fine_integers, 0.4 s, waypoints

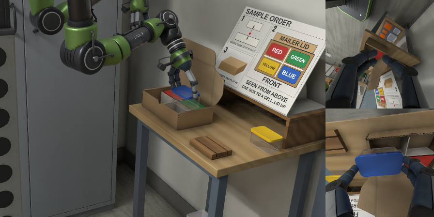R 491 -191 133, 25 -1 -97, -1 100 -1, 97, tips 0 -57 146, 12 56 147, -12 56 147. L 520 164 237, -3 -42 -91, 92 35 -19, 10, tips 0 14 145, 12 -13 146, -12 -13 146. Base. Camera -434 -1483 706, 50 78 -38, 85 -52 7
49141,-19130,13307,-173,28845,-109,9651,0,-5731,14552,1151,5629,14653,-1152,5633,14654,52019,16436,23720,15863,24006,-5528,1043,0,1429,14536,1151,-1329,14648,-1152,-1318,14640,0,0,0

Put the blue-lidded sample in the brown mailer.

48540,-15629,13139,-170,28804,-20,8204,0,-4654,14646,1151,4614,14746,-1152,4617,14747,52015,16453,23715,15868,24001,-5525,1043,0,1406,14532,1152,-1339,14644,-1152,-1310,14656,-3,5,4
